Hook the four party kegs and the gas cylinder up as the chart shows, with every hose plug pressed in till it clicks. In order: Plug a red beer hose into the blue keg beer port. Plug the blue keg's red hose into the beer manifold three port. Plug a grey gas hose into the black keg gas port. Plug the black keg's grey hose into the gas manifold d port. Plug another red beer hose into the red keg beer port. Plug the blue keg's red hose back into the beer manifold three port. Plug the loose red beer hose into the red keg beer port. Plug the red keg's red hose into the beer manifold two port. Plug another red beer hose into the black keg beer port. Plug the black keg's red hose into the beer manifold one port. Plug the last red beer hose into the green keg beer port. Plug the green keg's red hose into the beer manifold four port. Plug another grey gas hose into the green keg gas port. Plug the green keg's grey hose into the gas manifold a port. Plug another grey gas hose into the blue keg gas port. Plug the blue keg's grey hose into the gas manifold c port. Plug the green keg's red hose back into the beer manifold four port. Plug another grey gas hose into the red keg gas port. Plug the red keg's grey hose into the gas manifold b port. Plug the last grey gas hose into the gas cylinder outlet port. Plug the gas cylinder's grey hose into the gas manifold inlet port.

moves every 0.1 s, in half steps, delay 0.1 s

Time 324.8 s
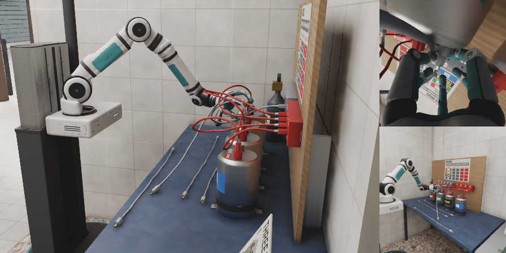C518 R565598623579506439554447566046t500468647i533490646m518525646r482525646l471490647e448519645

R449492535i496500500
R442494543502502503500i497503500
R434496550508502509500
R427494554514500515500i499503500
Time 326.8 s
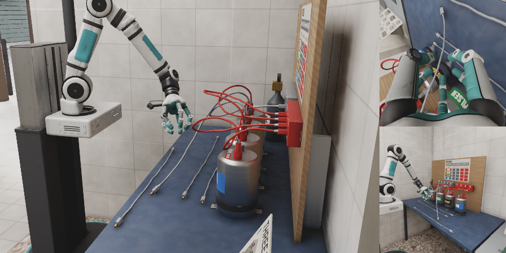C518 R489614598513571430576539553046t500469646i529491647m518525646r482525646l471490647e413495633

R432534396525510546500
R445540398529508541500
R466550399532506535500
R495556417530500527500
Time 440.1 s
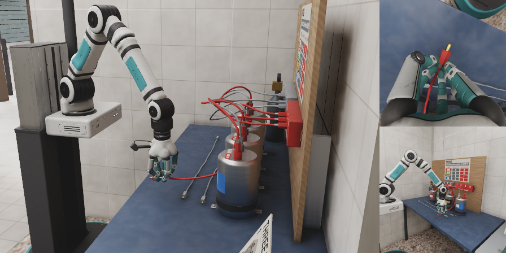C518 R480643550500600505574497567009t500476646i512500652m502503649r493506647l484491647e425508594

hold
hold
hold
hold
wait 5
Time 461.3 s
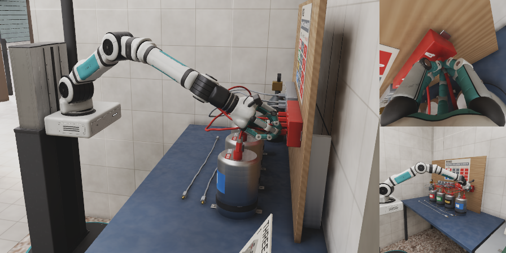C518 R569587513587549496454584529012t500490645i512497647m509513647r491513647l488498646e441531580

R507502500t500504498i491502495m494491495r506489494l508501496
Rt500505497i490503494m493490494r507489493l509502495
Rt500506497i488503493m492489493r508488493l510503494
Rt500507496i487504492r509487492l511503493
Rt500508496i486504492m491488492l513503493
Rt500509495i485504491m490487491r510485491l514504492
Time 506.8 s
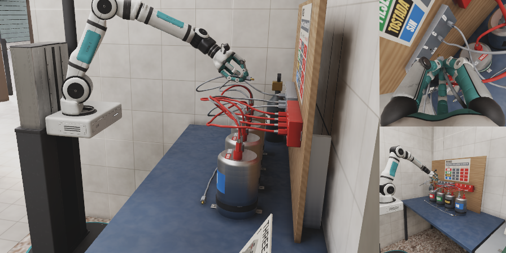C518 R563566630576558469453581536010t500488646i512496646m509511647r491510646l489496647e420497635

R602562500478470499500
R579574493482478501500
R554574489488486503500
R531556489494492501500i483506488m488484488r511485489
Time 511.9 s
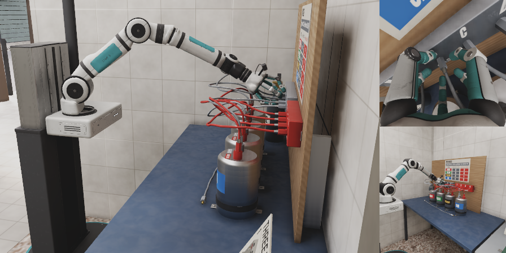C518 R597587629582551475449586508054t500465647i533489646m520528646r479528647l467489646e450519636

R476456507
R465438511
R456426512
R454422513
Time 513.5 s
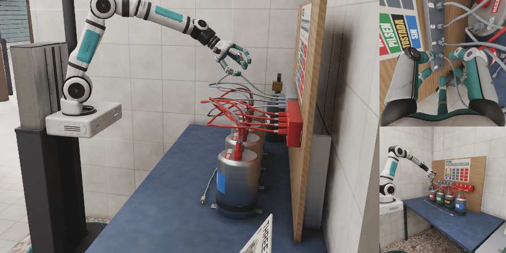C518 R558558641574562476491545589054t500465647i533489646m520528646r479528647l467489646e415496636

R441498518546536499500
R441498518546536499500
R443500517543538498500
R443502517541540499500
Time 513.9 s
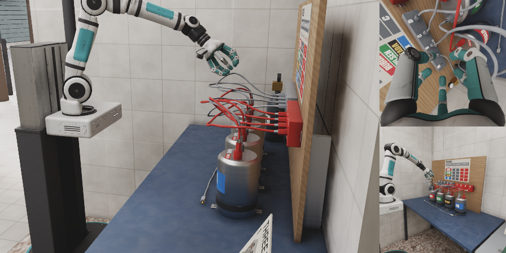C518 R546558645569569478519512597054t500465647i533489646m520528646r479528647l467489646e406493635

R443502517542540501500
R442500516544538500500
R440502517542540501500
R441502518540540502500
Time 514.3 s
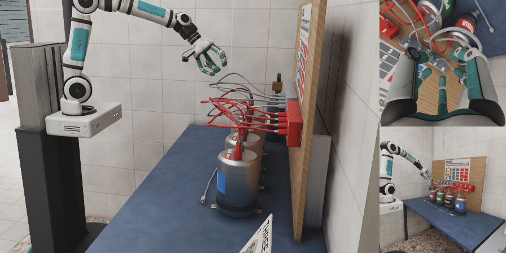C518 R533559649564575481547481586054t500465647i533489646m520528646r479528647l467489646e398491634

R441506518540542502500
R441508518539542503500
R443508517538542506500
R444510519538544506500
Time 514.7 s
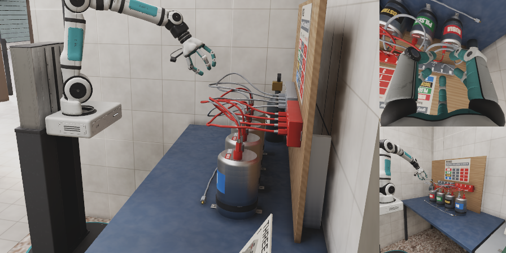C518 R520561654557581485571460558054t500465647i533489646m520528646r479528647l467489646e390490632

R444514519536544507500
R446516518536544509500
R448522519534546510500
R449526520532548511500
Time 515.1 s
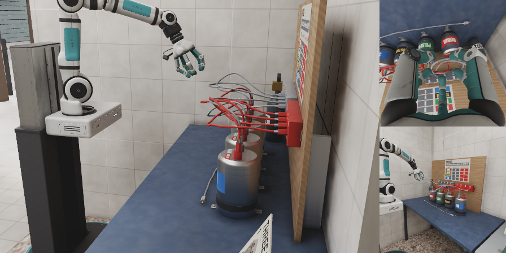C518 R508565659548587491587454517054t500465647i533489646m520528646r479528647l467489646e384490630

R452532521530548515500
R457534518528548516500
R465540516525550518500
R471546517523550519500
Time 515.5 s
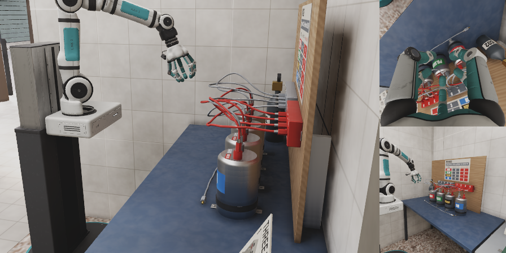C518 R498573663536593494590464474054t500465647i533489646m520528646r479528647l467489646e383490629

R478548518518550519500
R479548515517552520500
R482548513514550520500
R484544512511546519500
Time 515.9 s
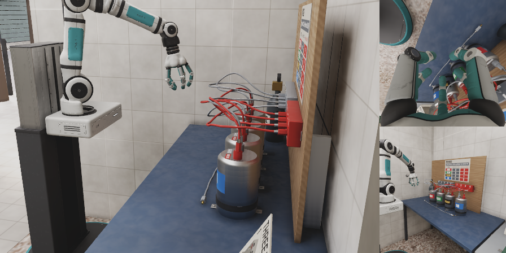C518 R492584667520598497576483437054t500465647i533489646m520528646r479528647l467489646e390490632

R485536511507538517500
R488526507505528513500
R491518505503520510500
R495512503502516508500
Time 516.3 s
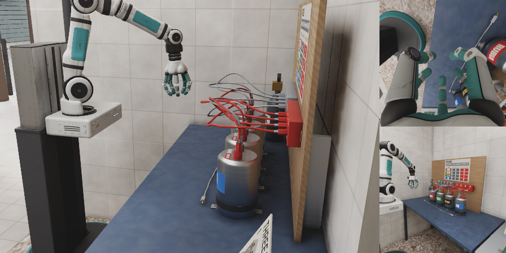C518 R489591670507600498558494419054t500465647i533489646m520528646r479528647l467489646e397491635

R496508500502510503500
hold
R497500499
R497498499500500500500
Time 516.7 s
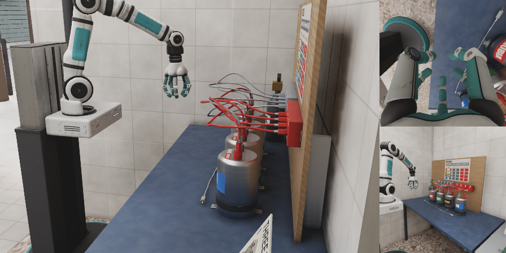C518 R489593670505600498553496415054t500465647i533489646m520528646r479528647l467489646e399491636

hold
B502503500
R499498498 B508513500
B515526500
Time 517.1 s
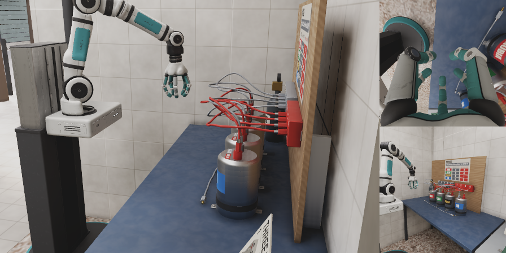C518 R489593671505600499553496415054t500465647i533489646m520528646r479528647l467489646e399491636

B522538500
B527545499
B528547499
B526544500
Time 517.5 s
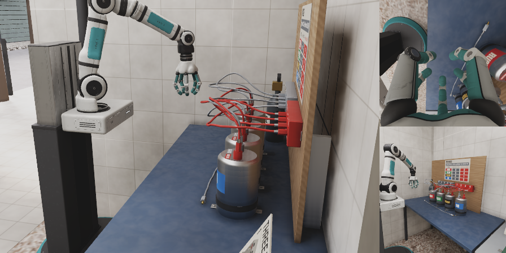C518 R504593686505600498552496415054t500465647i533489646m520528646r479528647l467489646e411491649

B522537500
B516527500
B508513500
hold
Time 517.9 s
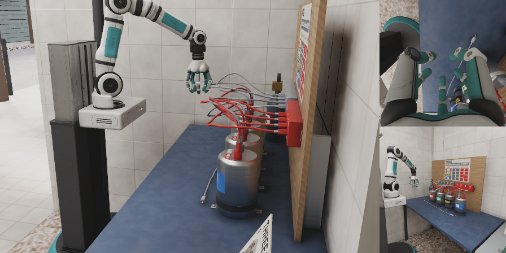C518 R516593698504600498553496415054t500465647i533489646m520528646r479528647l467489646e424491662

hold
hold
hold
hold
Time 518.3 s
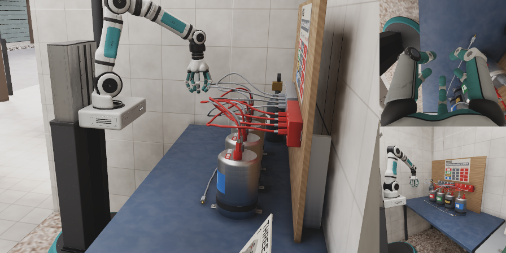C518 R515593697505600498552496415054t500465647i533489646m520528646r479528647l467489646e425491663

hold
hold
R505528497499500505500
R511560496496498509500
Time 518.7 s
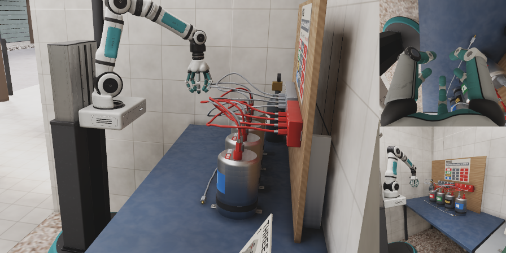C518 R515594698504600498553496415054t500465647i533489646m520528646r479528647l467489646e425491663

R520592495495496512500
R526610494496496514500
R540618488495496512500
R552614486498496508500
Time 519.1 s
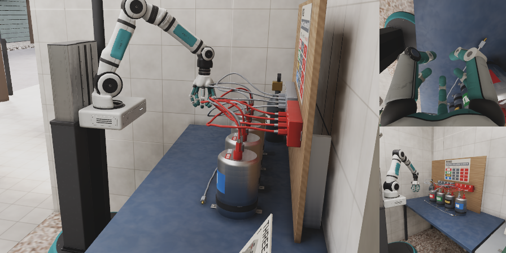C518 R521615697494600495555499416054t500465647i533489646m520528646r479528647l467489646e441496669

R572600481501500502500
R591582474503502494500
R604560471505502485500
R608540471506502483500
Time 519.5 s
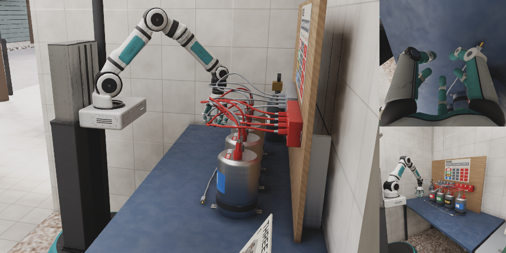C518 R538637692493600495555500417054t500465647i533489646m520528646r479528647l467489646e464509673

R599526474504502484500
R578520479504504486500
R550510487
R527502491500502493500
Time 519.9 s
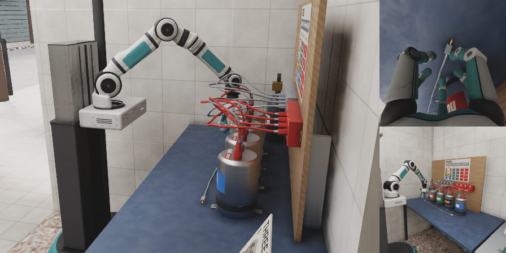C518 R558644687502600498553497415054t500465647i533489646m520528646r479528647l467489646e475520671

R510498497
hold
hold
hold
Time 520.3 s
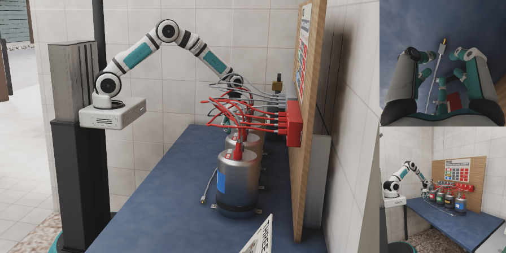C518 R561644687505600498552496415054t500465647i533489646m520528646r479528647l467489646e477521671

hold
R498498501
hold
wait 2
R500524500500498500500
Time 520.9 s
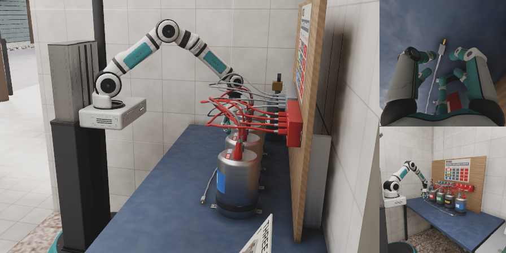C518 R561644687505600498552496415054t500465647i533489646m520528646r479528647l467489646e477521671

R500548500500496500500
R500554500
R500544500500498500500t500502500i499500500m500499500r501499500l501500500
R499534498t500505500i496501500m498496500r503496500l504501500
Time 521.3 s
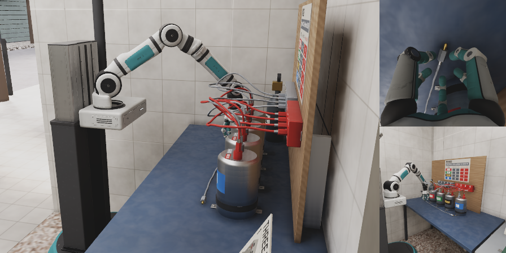C518 R561654687504600498554496416054t500465647i533489646m520528646r479528647l467489646e480526672

R497524499t500505500
R497510499t500505500i496501500m497496500r503496500l504501500
Rt500505500i496501500m497496500r503496500l504501500
Rt500505500i496501500m497496500r503496500l504501500
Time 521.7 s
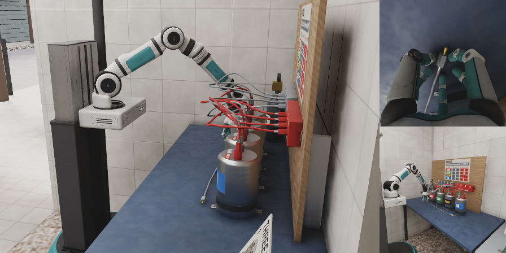C518 R561658688504600498555496416044t500471647i530491646m518524646r482524647l471491646e482529672

Rt500502500i496501500m497496500r503496500l504501500
Rt500499500i495501500m497496500r503496500l504501500
Ri495501500m497496500r503496500l504501500
Ri494501500m497496500r504496500l504502500
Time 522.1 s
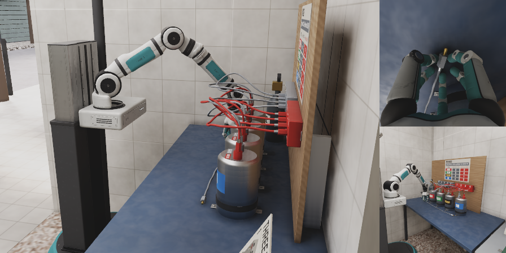C518 R561658688504600499555496416035t500473646i527492647m514520647r485520647l475492646e483529672

Ri494501499m497496500r504495499l504502500
Ri493501499m497496500r504495500l504502500
Ri493501499m497496500r503495500l504501500
Ri493501499m497496500r503496500l504501500
